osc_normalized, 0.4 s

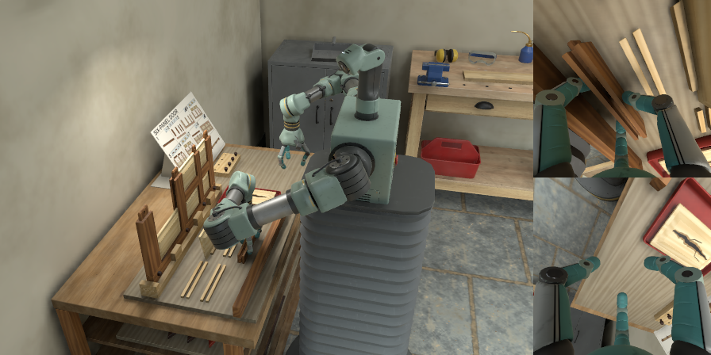R 325 -351 976, 0 0 -100, 100 1 0, 72, tips 0 -44 147, 38 22 146, -38 22 147. L 400 37 865, 0 0 -100, 100 0 0, 59, tips 0 8 144, 44 -28 146, -44 -28 146. Base. Camera -71 1362 2012, 24 -81 -53, -96 -27 -3

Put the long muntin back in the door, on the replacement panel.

[0.000, 0.000, 0.000, 0.000, 0.000, 0.000, 0.00, 0.000, 0.000, 0.000, 0.000, 0.000, 0.000, 0.000, 0.000, 0.000, 0.031, 0.001, -0.004, 0.000, 0.000, 0.000, 0.38, 0.000, -0.027, -0.009, -0.007, 0.005, 0.000, 0.006, 0.004, 0.000, 0.000, 0.000, 0.000]
